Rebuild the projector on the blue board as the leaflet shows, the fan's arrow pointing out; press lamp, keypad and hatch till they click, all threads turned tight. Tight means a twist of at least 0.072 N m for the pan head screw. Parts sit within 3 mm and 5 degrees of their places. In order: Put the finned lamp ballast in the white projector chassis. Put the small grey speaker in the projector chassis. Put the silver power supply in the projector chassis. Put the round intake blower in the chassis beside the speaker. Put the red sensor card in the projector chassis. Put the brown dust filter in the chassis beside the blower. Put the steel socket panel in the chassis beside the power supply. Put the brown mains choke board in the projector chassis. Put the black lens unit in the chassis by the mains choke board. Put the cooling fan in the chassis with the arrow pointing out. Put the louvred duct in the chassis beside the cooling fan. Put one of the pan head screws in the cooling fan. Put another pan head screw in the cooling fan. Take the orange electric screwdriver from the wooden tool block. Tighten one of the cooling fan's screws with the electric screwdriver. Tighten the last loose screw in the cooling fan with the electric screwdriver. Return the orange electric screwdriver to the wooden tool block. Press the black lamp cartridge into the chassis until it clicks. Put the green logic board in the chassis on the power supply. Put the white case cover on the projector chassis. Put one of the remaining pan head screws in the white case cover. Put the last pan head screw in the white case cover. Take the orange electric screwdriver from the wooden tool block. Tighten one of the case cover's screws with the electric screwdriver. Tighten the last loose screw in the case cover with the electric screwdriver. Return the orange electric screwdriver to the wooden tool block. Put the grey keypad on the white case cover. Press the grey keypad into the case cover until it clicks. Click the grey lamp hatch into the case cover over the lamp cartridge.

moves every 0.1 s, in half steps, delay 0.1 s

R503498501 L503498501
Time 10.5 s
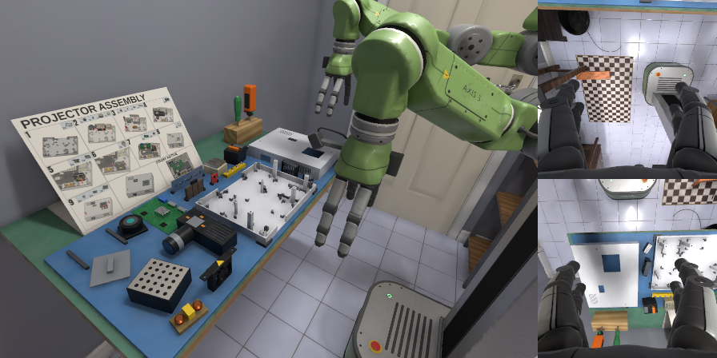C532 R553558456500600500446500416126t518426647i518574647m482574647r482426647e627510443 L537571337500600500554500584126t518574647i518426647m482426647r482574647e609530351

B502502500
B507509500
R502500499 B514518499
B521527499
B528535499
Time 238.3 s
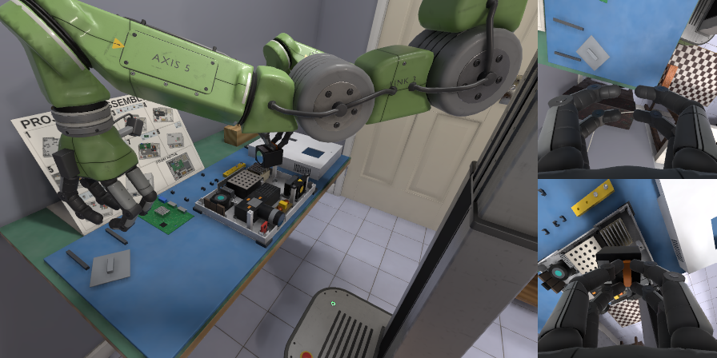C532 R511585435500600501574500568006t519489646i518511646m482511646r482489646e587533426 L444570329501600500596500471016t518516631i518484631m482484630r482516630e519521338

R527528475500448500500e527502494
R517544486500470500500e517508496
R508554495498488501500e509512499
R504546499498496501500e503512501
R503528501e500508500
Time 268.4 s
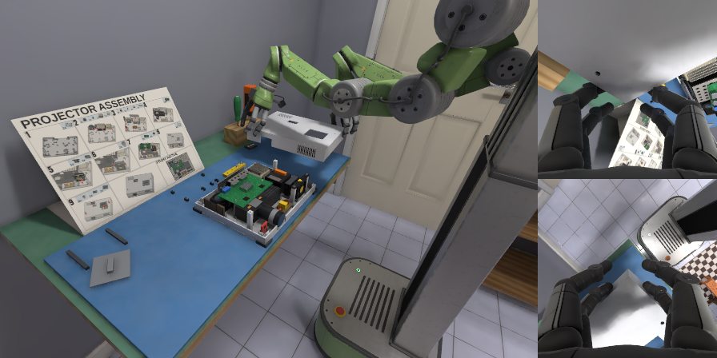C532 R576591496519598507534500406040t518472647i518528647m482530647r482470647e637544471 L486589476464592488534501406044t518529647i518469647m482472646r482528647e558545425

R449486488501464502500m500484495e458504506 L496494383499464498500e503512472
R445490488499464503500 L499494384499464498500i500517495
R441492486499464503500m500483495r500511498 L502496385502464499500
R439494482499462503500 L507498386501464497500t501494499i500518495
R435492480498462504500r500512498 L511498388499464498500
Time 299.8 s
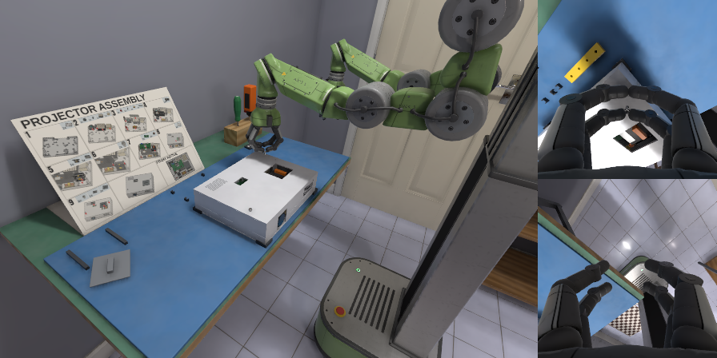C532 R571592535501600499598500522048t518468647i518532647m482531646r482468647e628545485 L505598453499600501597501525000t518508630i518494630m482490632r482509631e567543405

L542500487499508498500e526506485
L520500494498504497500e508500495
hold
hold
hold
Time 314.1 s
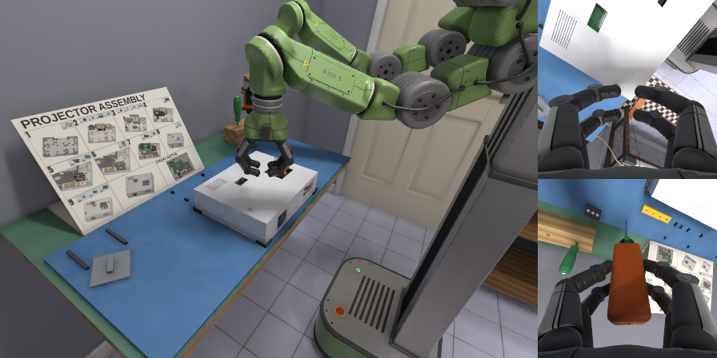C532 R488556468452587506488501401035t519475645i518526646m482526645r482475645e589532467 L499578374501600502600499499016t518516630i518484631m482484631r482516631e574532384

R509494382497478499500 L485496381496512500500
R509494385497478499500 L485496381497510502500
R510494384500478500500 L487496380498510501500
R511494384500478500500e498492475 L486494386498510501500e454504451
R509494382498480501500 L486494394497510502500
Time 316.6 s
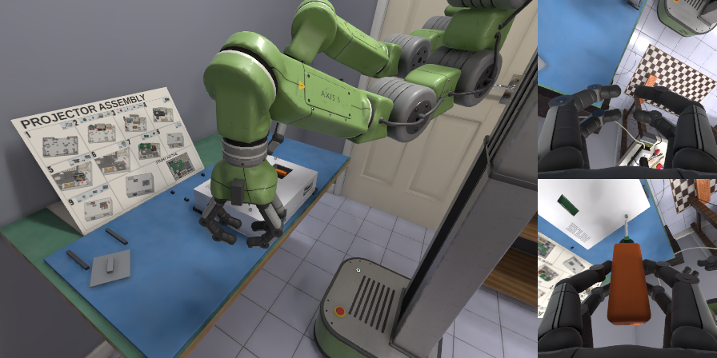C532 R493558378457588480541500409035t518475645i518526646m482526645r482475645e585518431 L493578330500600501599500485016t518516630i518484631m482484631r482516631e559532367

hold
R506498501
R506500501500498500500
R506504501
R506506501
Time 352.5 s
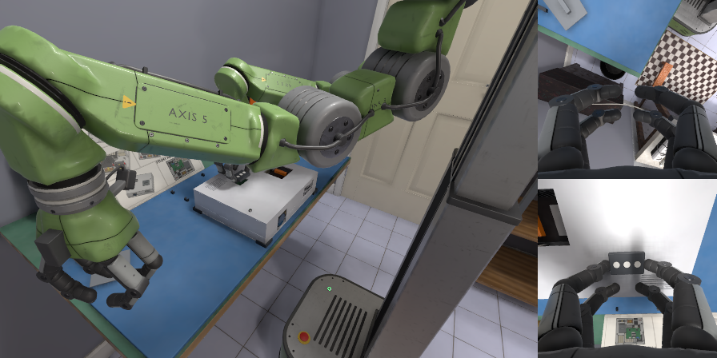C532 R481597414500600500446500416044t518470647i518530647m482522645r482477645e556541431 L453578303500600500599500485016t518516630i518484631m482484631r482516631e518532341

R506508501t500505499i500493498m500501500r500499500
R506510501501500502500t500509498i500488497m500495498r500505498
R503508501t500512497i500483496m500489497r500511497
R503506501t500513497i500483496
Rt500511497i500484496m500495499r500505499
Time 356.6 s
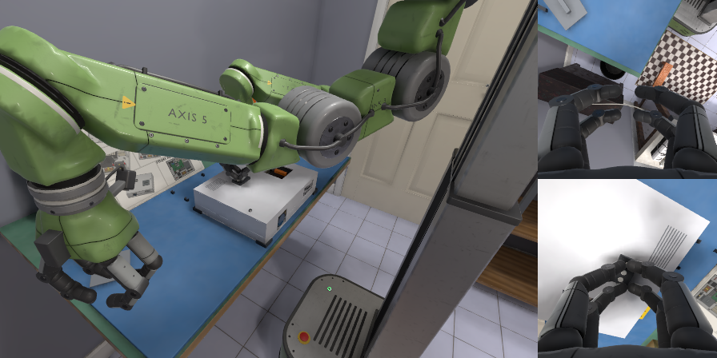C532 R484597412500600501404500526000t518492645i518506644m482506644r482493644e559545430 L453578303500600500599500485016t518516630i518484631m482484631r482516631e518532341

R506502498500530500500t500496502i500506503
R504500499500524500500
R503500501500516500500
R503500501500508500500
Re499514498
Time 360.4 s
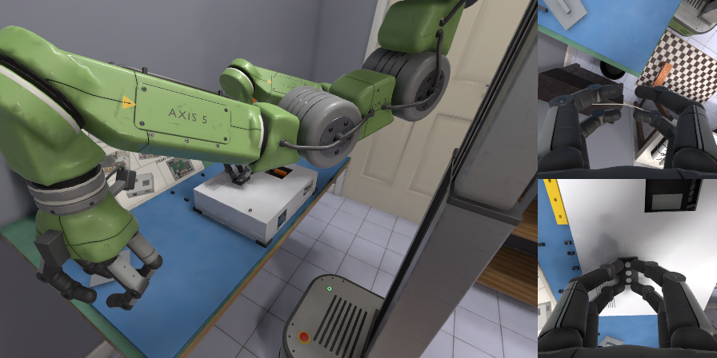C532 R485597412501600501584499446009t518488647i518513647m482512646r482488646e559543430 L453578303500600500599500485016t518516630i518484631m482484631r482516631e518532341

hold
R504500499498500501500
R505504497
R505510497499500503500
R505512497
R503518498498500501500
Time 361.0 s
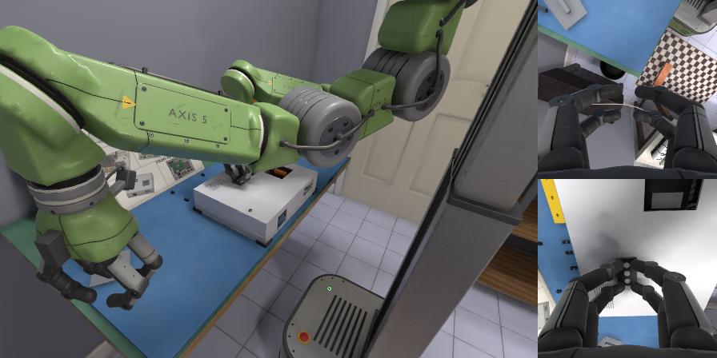C532 R485598411500600500584501446009t519488646i518512646m482512646r482488646e560543430 L453578303500600500599500485016t518516630i518484631m482484631r482516631e518532341

R503526498r500499500
R504528499r500499501
R504528499m500501501
R504520499t499499501
R504510499r500498501
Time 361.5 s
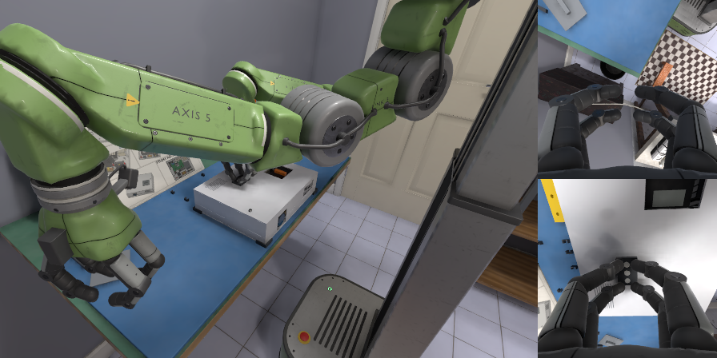C532 R485598411499600500584501446008t519488646i518512646m482512646r482488646e559543430 L453577303500600500599500485016t518516630i518484631m482484631r482516631e518532340

R504502499
R504496499t499498501i500501501r500498501
Ri500501501m500502501
hold
Rm500501500
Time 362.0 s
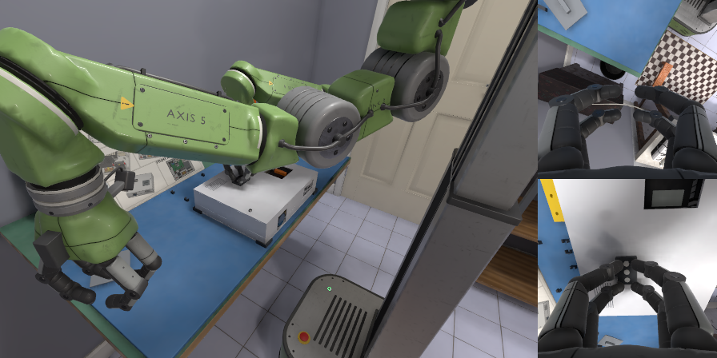C532 R485598411500600500584500446010t518487647i518513647m482513647r482487647e560544431 L452578303500600500599500485016t518516630i518484631m482484631r482516631e518532340

Rt501500500m500499500r500501500
R503498501t501498500i500502500m500502500r500498500
Rt501493500i500508500m500507500r500493500
Rt500488500i500513500m500513500r500487500
Rt500487500i500514500m500514500r500486500
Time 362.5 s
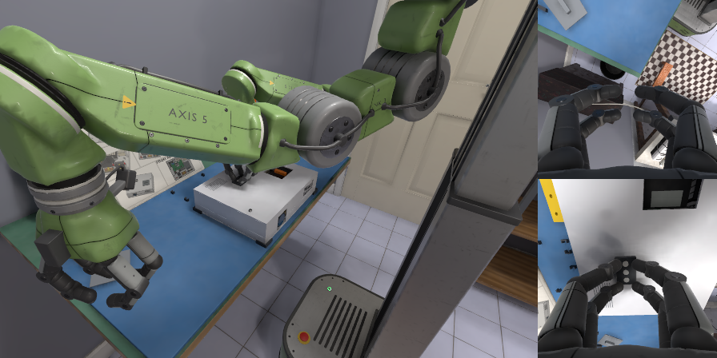C532 R485598411500600500584500446019t519482647i518517647m482517647r482483647e560543431 L453578303500600500599500485016t518516630i518484631m482484631r482516631e518532340

hold
hold
hold
hold
hold
R503502501
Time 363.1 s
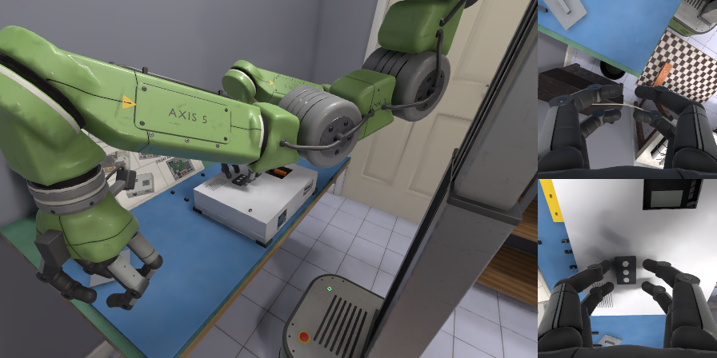C532 R485598411500600500584500446042t519471647i518529647m482529647r482471647e560543431 L453578303500600500599500485016t518516630i518484631m482484631r482516631e518532341

R503504501
R503510501
R503512501
R503512501
R503508501
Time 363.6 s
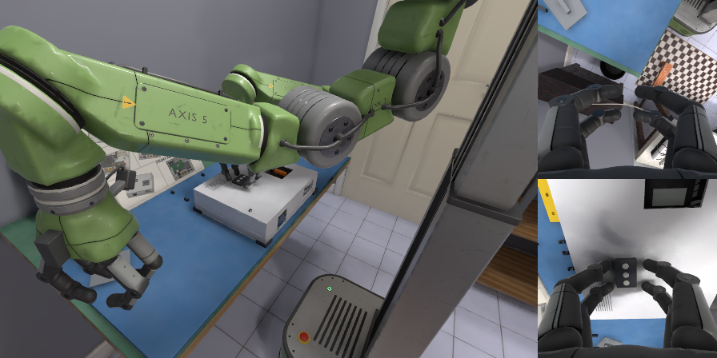C532 R485600411500600499584500446042t519471647i518529647m482529647r482471647e560544431 L453578303500600500599500485016t518516630i518484631m482484631r482516631e518532341

hold
Rr500499500
hold
Rm500501500
Rt500504500i500497500m500497500r500503500
Rt500506500i500495500m500495500r500505500
hold
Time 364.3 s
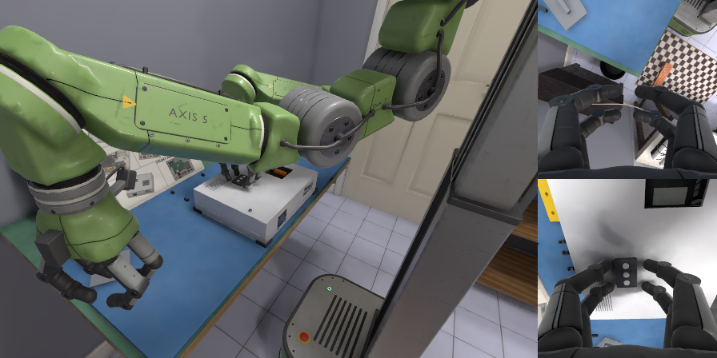C532 R485600411500600500584500446039t519474647i518529647m482527647r482473647e560544431 L453578303500600500599500485016t518516630i518484631m482484631r482516631e518532340

Rt500506500i500495500m500495500r500505500
Rt500505500i500495500m500495500r500505500
Rt500502499i500495500m500495500
Ri500495500m500499500r500501500
Rt500506498i500495498m500493498r500506498
Rt500511497i500490497m500487496r500514496
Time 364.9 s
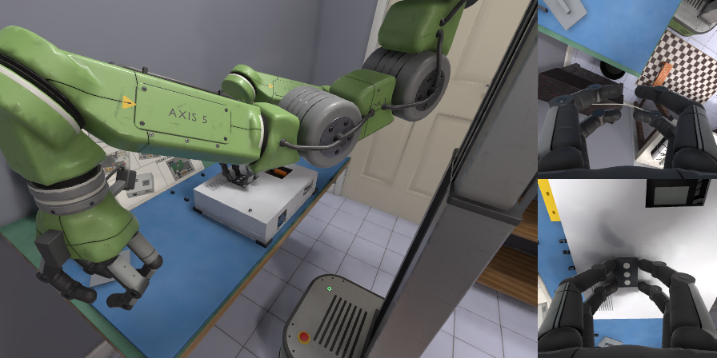C532 R485600411499600500584500446029t519477647i518521646m482522646r482478647e560544431 L453578303500600500599500485016t518516630i518484631m482484631r482516631e518532340

Rt500515496i500486495m500483494r500519494
hold
Rt500513496i500486495m500483494r500516494
hold
R507504500
R507500500
R507498500
R507494500
hold
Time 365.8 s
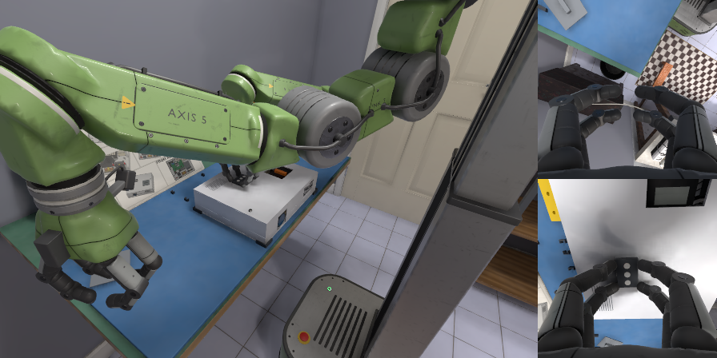C532 R485600411500600500584500446027t519479647i518521646m482521646r482479646e560544431 L452578303500600500599500485016t518516630i518484631m482484631r482516631e518532341

R506494501
hold
hold
Rt500509497i500490497m500488496r500512496
Rt500503499i500497499m500496499r500504499
Rt500499500i500502500m500502500r500499500
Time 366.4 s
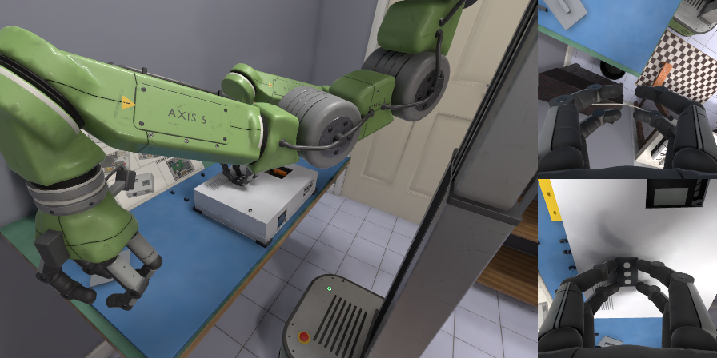C532 R485599411499600499584500446019t519482645i518517645m482518645r482482645e560544431 L453578303500600500599500485016t518516630i518484631m482484631r482516631e518532341

Rt500494501i500505501m500505501r500495501
Rt500494501i500506501m500506501r500495501
Rt500495501i500505501m500505501r500494501
Rt500493500i500507500m500507500r500491501
Rt500494500i500506500m500506500r500490500
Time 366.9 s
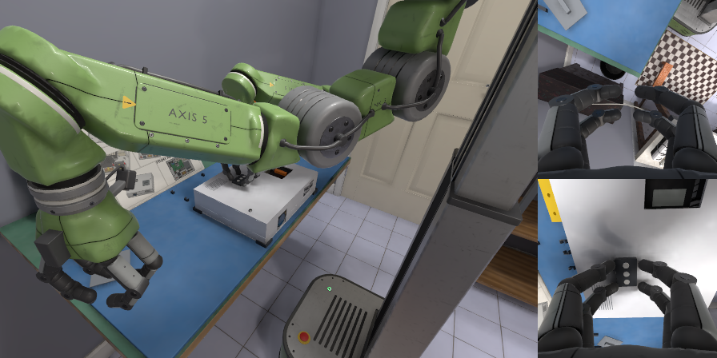C532 R485599411500600500584500446035t519474647i518525646m482525646r482476646e560544431 L453578303500600500599500485016t518516630i518484631m482484631r482516631e518532341

Ri500504500m500504500r500494500
Ri500502501r500498500
R504496499
R503490501
R503482501
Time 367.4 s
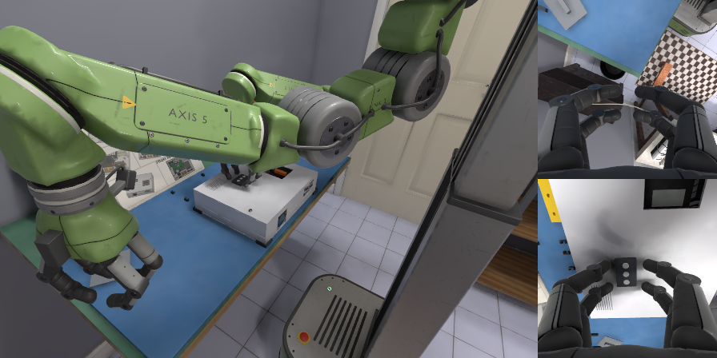C532 R485598411500600499584500446043t519470646i518529647m482529646r482470646e560544431 L453578303500600500599500485016t518516630i518484631m482484631r482516631e518532341

R503466501
R503454501
R503456501
R503468501
R503482501
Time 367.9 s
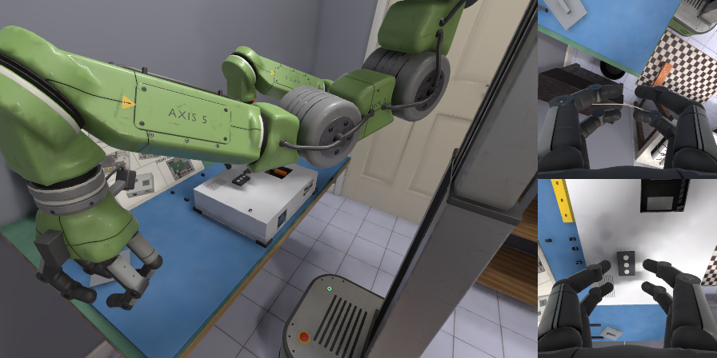C532 R485589411500600499584500446043t519470646i518529647m482529646r482470646e559541430 L453578303500600500599500485016t518516630i518484631m482484631r482516631e518532340

hold
hold
Lm500499500
Lt500506506i500493506m500493506r500507506
Lt500521515i500476516m500476516r500524516
Lt500542517i500461517m500461517r500539517
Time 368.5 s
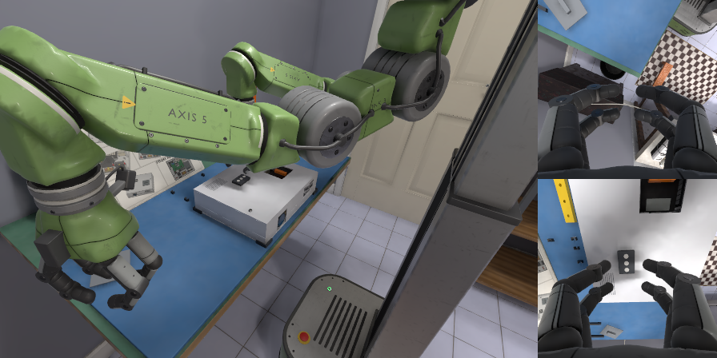C532 R485588411500600500584500446043t519470646i518529647m482529646r482470646e559541430 L453578303500600500599500485032t518524638i518476639m482476639r482525639e518532340

Lt500547509i500455509m500455509r500545509
Lt500533501
Lt500517497i500480497m500480497r500520497
Lr500509498
hold
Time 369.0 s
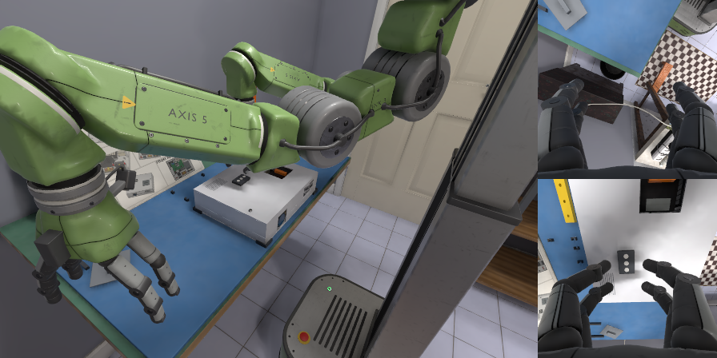C532 R485588411500600500584500446043t519470646i518529647m482529646r482470646e559541430 L453578303500600500599500485126t518573646i518427647m482427647r482573647e518532340

Lt500501500
Li500499500m500499500
R504498502 Lt500494500i500503500m500503500r500497500
R509498513 L501504504500498500500t500488500i500509500m500509500r500491500
R518496531 L495512510500496500500t500488500i500512500m500512500r500488500
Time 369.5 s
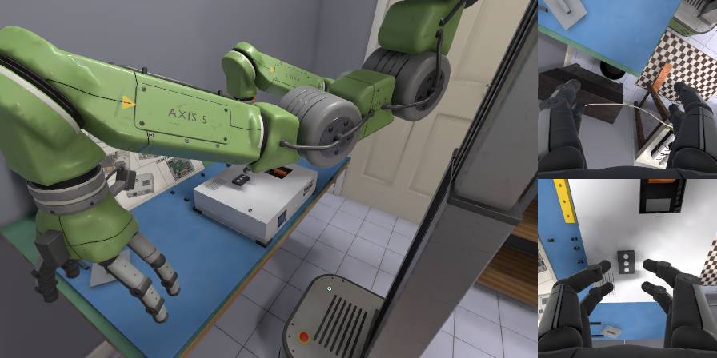C532 R486588412500600499584500446043t519470646i518529647m482529646r482470646e560541431 L452578303500600500599500486121t518567647i518431647m482431647r482570647e518532341

R530492561 L490526518500494500500t500491500i500511500m500511500r500489500
R543490584 L486536526500492500500t500494500i500511500m500511500r500489500
R551488600 L483542533498490501500t500496500i500512500m500512500r500489500
R553488607 L480542535499488503500t500496500i500512500m500512500r500489500
R554488608 L476540537501486502500t500494500i500512500m500512500r500489500
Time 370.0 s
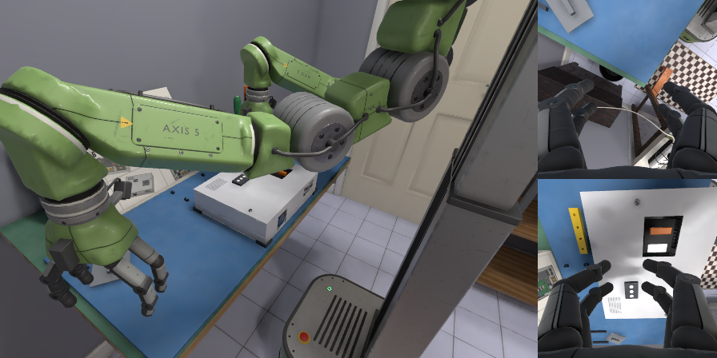C532 R496586434499600499584500446043t519470646i518529647m482529646r482470646e571545440 L448588310501600500600499494090t518556647i518449647m482449647r482551647e517535343

R554488608 L475536538501486502500t500492500i500512500m500512500r500489500
R553488607 L474534541498486501500t500492500i500512500m500512500r500489500
R554490608 L472530542498486501500t500491500i500512500m500512500r500488500
R552488609e531482523 L471526543501484502500t500491500i500512500m500512500r500488500e491504508
R552488609e515486512 L470522546501484502500t500491500i500512500m500512500r500488500e482504512
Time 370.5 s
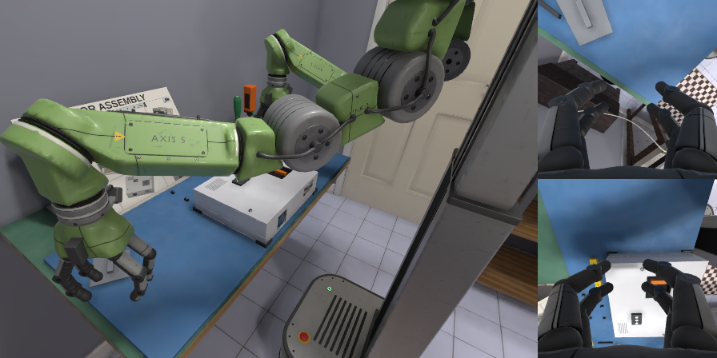C532 R510583463499600499584500446043t519470646i518529647m482529646r482470646e582543447 L440597321501600500600499508059t518543647i518467647m482467647r482534647e512537346

R555488610 L468518547498484501500t500490500i500507500m500510500r500488500
R555490610 L470516548498482501500t500488500i500506500m500506500r500494500
R554488608e513476523 L467512548501482502500t500488500i500504500m500504500r500495500e489498509
R554488608503498498500 L468512550501482502500t500498499r500497499
R552488605 L467508548501482502500t500499499i500505499m500505499r500494499
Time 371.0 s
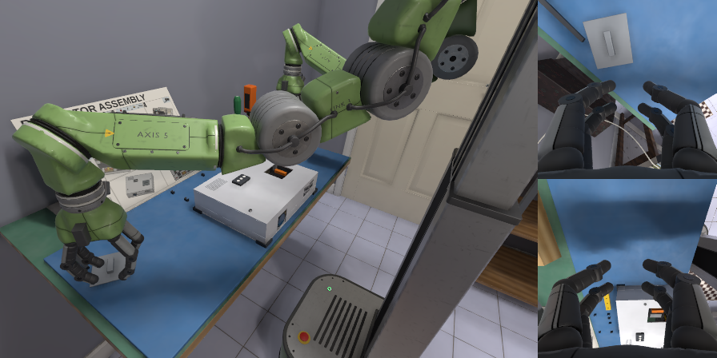C532 R524580492500600499584500446043t519470646i518529647m482529646r482470646e587539453 L430602334501600500597499524035t518528647i518477647m482477647r482523647e506536350

R548488595 L467508548501484502500t500497500i500501500m500501500r500499500
R537492571 L468506547501484502500m500499500
R523494547 L472504545499484503500t500496500
R511496521 L479502533498488501500t500499499i500502499m500502499r500498499
R506498506 L487502520500492500500t500498500i500499500m500499500r500501500
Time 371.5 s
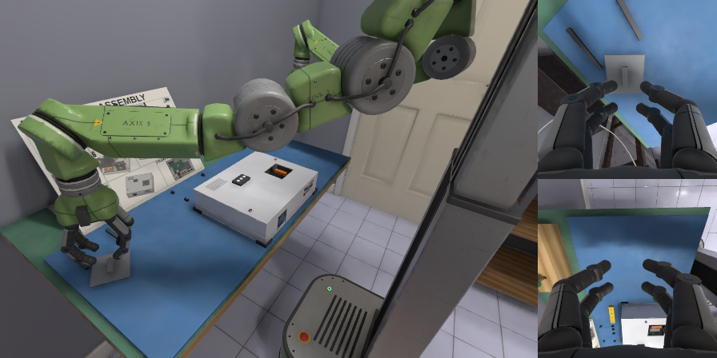C532 R531578508500600500585500447043t519470646i518529647m482529646r482470646e587537459 L422605346501600500592499538029t518524646i518479646m482479646r482521646e498533354

L495500508m500499500
L501498502
L503498501
hold
hold
L503506501
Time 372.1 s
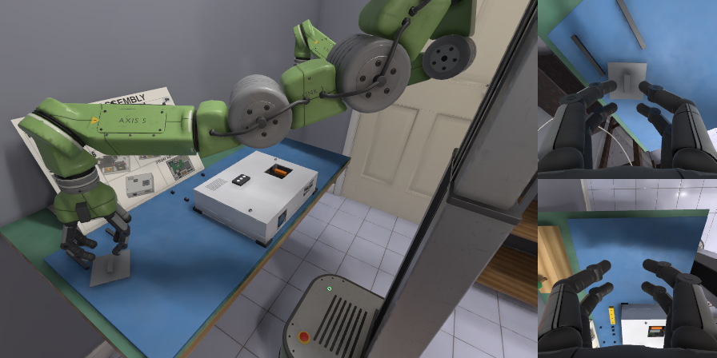C532 R532578508500600500585500447043t519470646i518529647m482529646r482470646e587537459 L421605347500600500592500539029t518523646i518478647m482478646r482522647e497532354

L503516501
L502532499501500502500
L500542500
L502542499
L501536502
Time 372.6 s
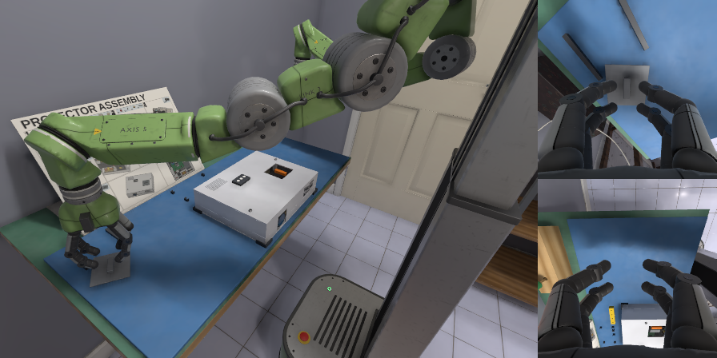C532 R531578508500600500585500447043t519470646i518529647m482529646r482470646e587537459 L421613347500600500592500539029t518523646i518478647m482478646r482522647e496533354

L503524501
L503510501
L504504499
hold
hold
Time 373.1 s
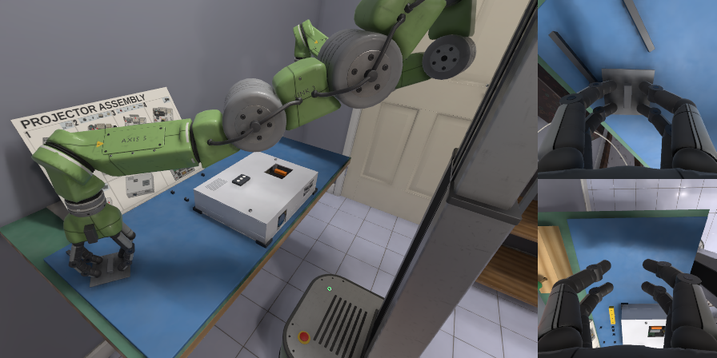C532 R532578508500600500585500447043t519470646i518529647m482529646r482470646e587537459 L421617347500600500592500539029t518523646i518478647m482477646r482522646e495534354

hold
Lt500495500i500505500m500504500r500496500
hold
Lt500495500i500505500m500504500
Lt500495500i500505500m500504500r500495500
Lt500495500i500505500m500504500
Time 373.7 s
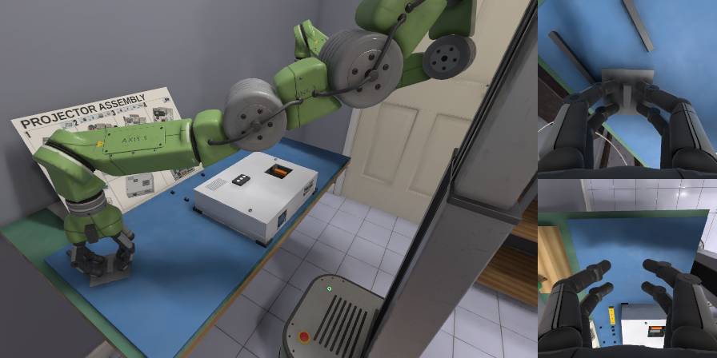C532 R532578508500600500585500447043t519470646i518529647m482529646r482470646e587537459 L421617347500600500592500539016t518515646i518483647m482482646r482520647e495534354

Lt500495500i500505500m500504500r500495500
Lt500495500i500505500m500504500r500495500
Lt500498500i500505500m500504500r500495500
Lt500501500i500505500m500505500r500495500
Li500501500m500505500r500495500
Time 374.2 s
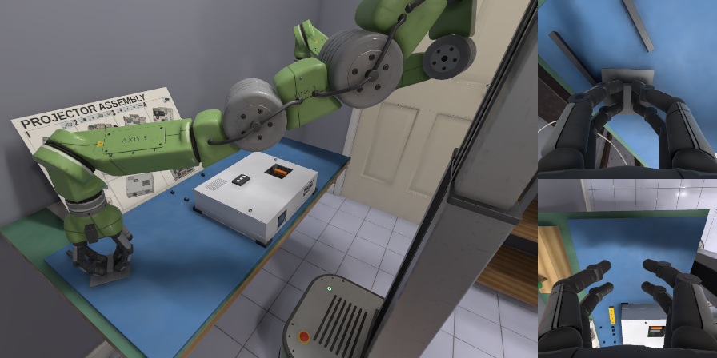C532 R532578508500600500585500447043t519470646i518529647m482529646r482470646e587537459 L420617347499600500592500539010t518513647i518488647m482488647r482515647e495534354

Lm500499500r500495500
L506504501t500498499i500502499m500501499r500499499
Lt500493497i500510496m500509496r500492496
Lt500488495i500517492m500517493r500485493
Lt500486494i500521490m500521491r500481491
Li500520491m500519491
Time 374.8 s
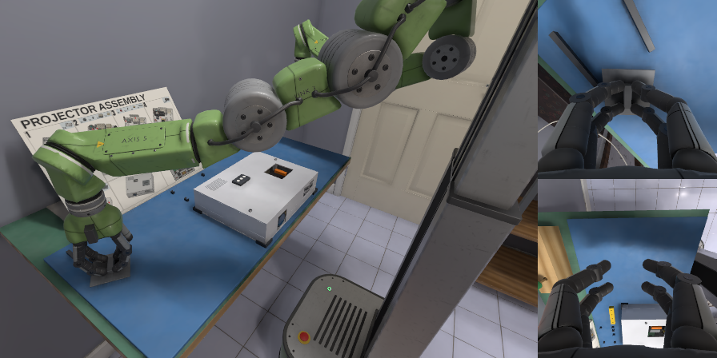C532 R532578508500600500585500447043t519470646i518529647m482529646r482470646e587537459 L420617347500600500592500539006t518512646i518489646m482490646r482512646e495534354

Lr500482492
hold
L506496501
L508484505500502500500
L512468518500506500500
L521454544500510500500
L535450568500516500500
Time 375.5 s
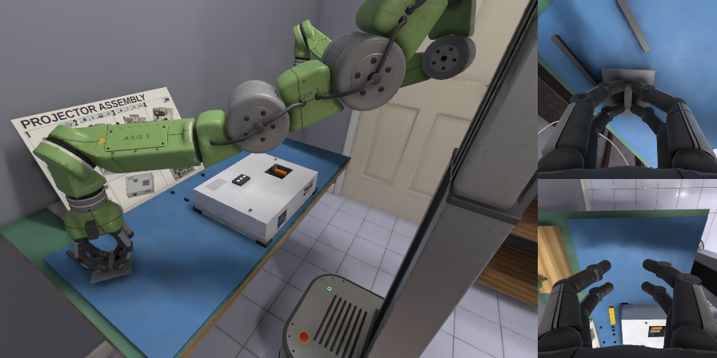C532 R531578508500600500585500447043t519470646i518529647m482529646r482470646e587537459 L422613349500600501593500536006t518512646i518490646m482490646r482512646e499535356

L548450588500522500500
L557454599500526500500
L561456601499528498500
L566460598501528497500
L573466593501528497500
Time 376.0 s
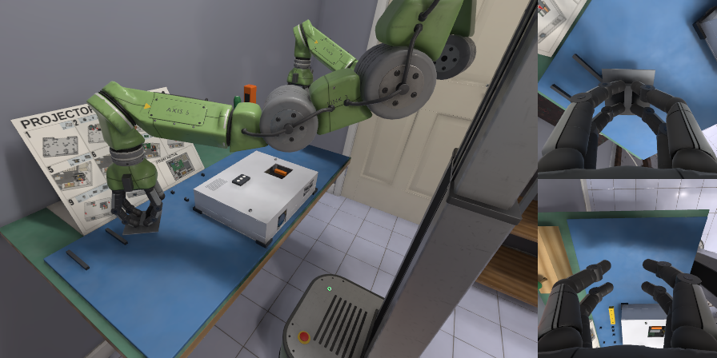C532 R532578508500600500585500447043t519470646i518529647m482529646r482470646e587537459 L435600374499600500599502515006t518512646i518490646m482490646r482512646e514537365

L579474592502528499500
L585482590502528499500
L590488587501528497500
L594490582501528497500
L598494577501526497500e553512501
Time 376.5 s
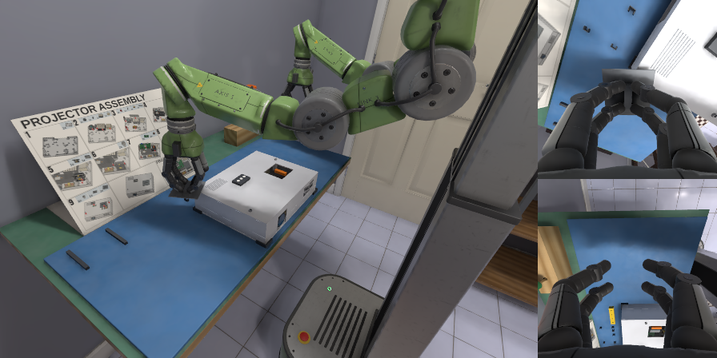C532 R532578508500600500585500447043t519470646i518529647m482529646r482470646e587537459 L457595397498600500599502490006t518512646i518490646m482490646r482512646e531538368

L602496572501526497500e553512497
L603498567501526497500e549506492
Re498500501 L606498564502526499500e546498487
L612502558501526497500
L614502555501526497500
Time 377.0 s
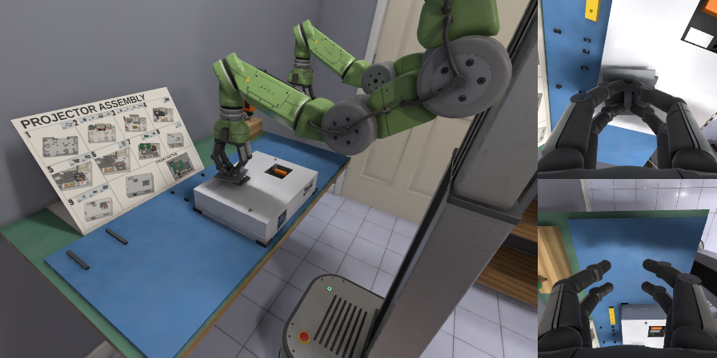C532 R532578508500600500585500447043t519470646i518529647m482529646r482470646e587537459 L484594416498600500594502466006t518512646i518490646m482490646r482512646e545540365

L612504551501524497500
L609504546503522498500
L592504535502518496500
L565502522501514497500
L536500515
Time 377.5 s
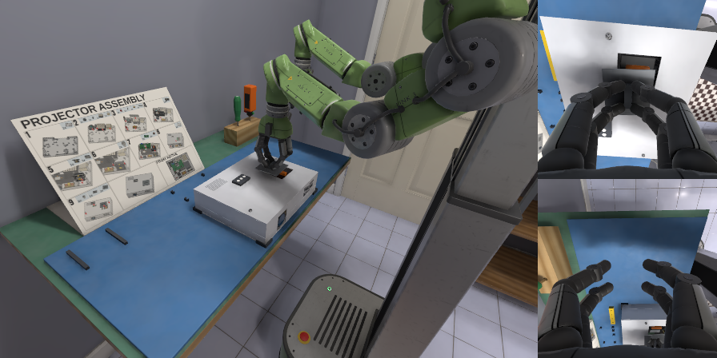C532 R532578508500600500585500447043t519470646i518529647m482529646r482470646e586537459 L512595428499600500585501447006t518512646i518490646m482490646r482512646e550539361

L515500505
hold
L502500499
hold
hold
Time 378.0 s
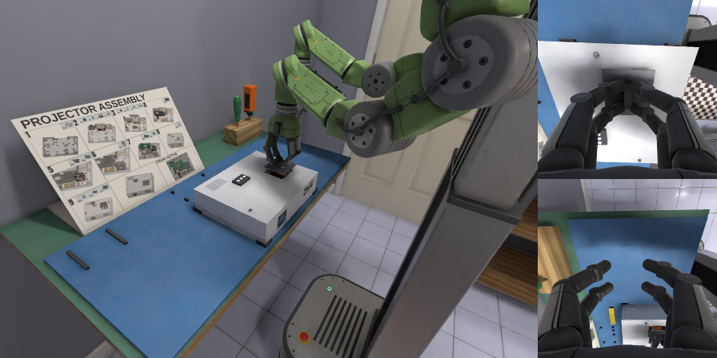C532 R532578508500600500585500447043t519470646i518529647m482529646r482470646e587537459 L514595429500600501585501447006t518512646i518490646m482490646r482512646e550539361

L499500498502502499500
L497504499
L496508501
L497512499
L499514498
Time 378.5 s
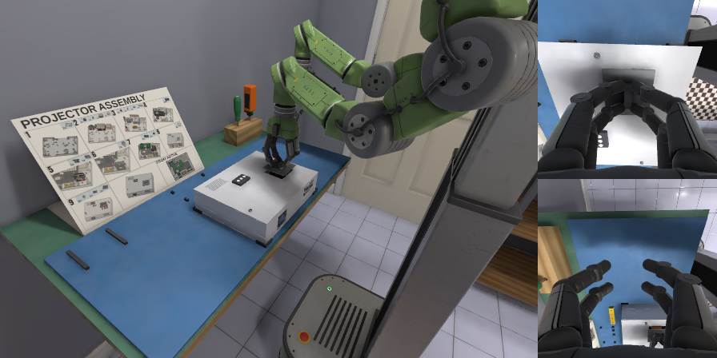C532 R532578508500600500585500447043t519470646i518529647m482529646r482470646e587537459 L513597429500600501584501446006t518512646i518490646m482490646r482512646e550540361

L501514497
L502510499
L502504499
hold
L502500499
hold
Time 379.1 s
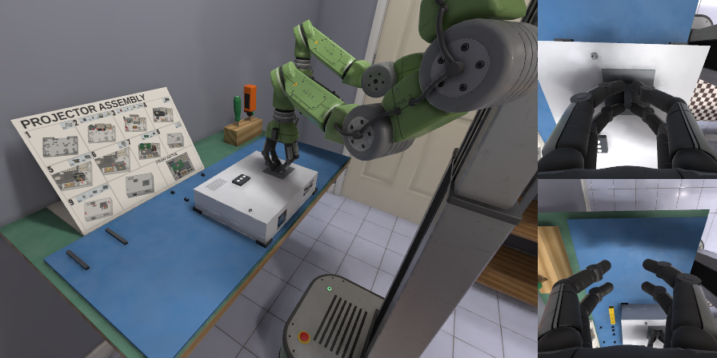C532 R532578508500600500585500447043t519470646i518529647m482529646r482470646e587537459 L513599429500600501584501446006t518512646i518490646m482490646r482512646e550540361

hold
L502504499
L502506499
L502514499
L502520499
L502524499499500498500
L502524499
L502518499
